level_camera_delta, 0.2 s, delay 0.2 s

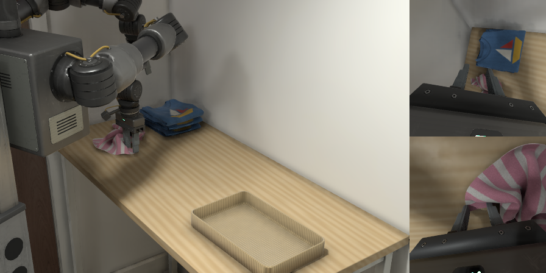R -254 850 1823, 0 100 0, -66 0 75, 39. L -217 628 2027, 12 87 49, 54 36 -76, 39. Base. Camera 867, 0 41 91, 100 0 0

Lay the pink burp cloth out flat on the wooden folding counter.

R499506500500500500497 B500500500
